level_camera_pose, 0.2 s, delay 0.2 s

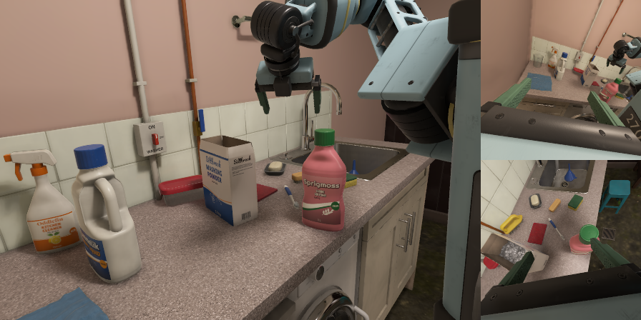R 116 71 663, 22 77 60, 94 1 -35, 110. L 47 8 -45, -56 19 81, 81 -7 58, 110. Camera 400, -2 28 96, 100 6 0
R529518416522577560594501465110 L512502239444519581581493558110

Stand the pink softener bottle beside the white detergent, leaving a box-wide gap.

R536520415539577551579501438110
